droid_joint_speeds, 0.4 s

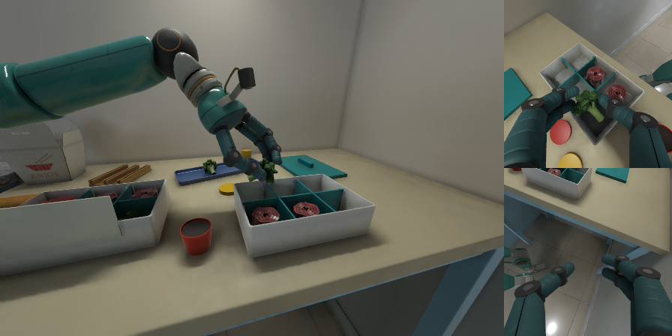R joints 29 89 -24 126 100 -47 57, 404 -235 96, 33 56 -76, 93 -34 16, 39, tips 0 -29 146, 12 27 146, -12 28 147. L joints 40 64 -21 112 99 -72 41, 436 176 97, 13 -66 -74, -99 -3 -15, 30, tips 0 24 145, 12 -21 146, -12 -26 147. Torso joints 481. Base. Head 32 20. Camera 188 49 196, 80 49 -35, 53 -85 0

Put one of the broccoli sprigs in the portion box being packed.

[0.00, 0.00, 0.00, 0.00, 0.00, 0.00, 0.00, 0.69, 0.000, 0.000, 0.000, 0.000, 0.000, 0.000, 0.000, 0.000, 0.000, 0.01, -0.03, -0.02, -0.03, 0.00, -0.01, -0.04, 0.88, 0.000, 0.000, 0.000, 0.000, 0.000, 0.000, 0.000, 0.000, 0.000, 0.000, 0.000, 0.000, 0.000, 0.00, 0.00]
